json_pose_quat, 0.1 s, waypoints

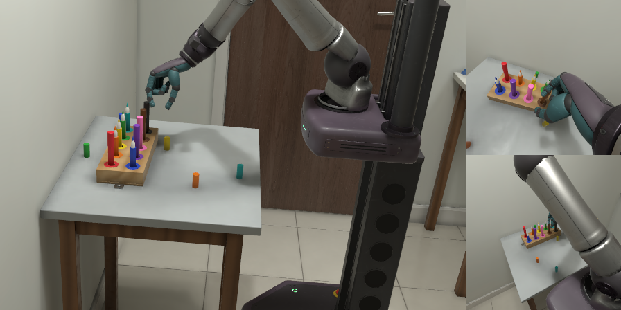R 537 -70 161, 6 37 -93, 99 -12 1, 16, tips 15 25 125, 15 69 125, 7 43 74, -10 40 66, -21 39 59. Base. Camera 344 1515 790, -1 -90 -44, -100 -3 8
{"arm": {"position": [0.537, -0.070, 0.161], "rotation": [0.121, -0.732, -0.654, -0.146], "gripper": 0.016, "thumb": [0.015, 0.025, 0.125], "index": [0.015, 0.069, 0.125], "middle": [0.007, 0.043, 0.074], "ring": [-0.010, 0.040, 0.066], "little": [-0.021, 0.039, 0.059]}, "base": [0.000, 0.000, 0.000]}

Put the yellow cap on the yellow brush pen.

{"arm": {"position": [0.509, -0.086, 0.151], "rotation": [0.068, -0.830, -0.543, -0.108], "gripper": 0.015, "thumb": [0.015, 0.025, 0.124], "index": [0.015, 0.068, 0.125], "middle": [0.007, 0.044, 0.074], "ring": [-0.010, 0.040, 0.065]}}
